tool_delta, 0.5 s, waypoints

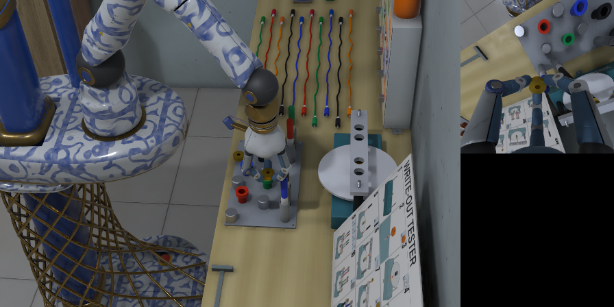R -2 1141 1152, 2 100 5, 89 -5 45, 23, tips 0 -19 146, 18 10 145, -17 10 146. Base. Camera 1302, -5 68 73, 100 7 0

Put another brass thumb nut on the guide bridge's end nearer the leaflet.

R475546452504502451485t500513494i484492492m517489490 B500500500
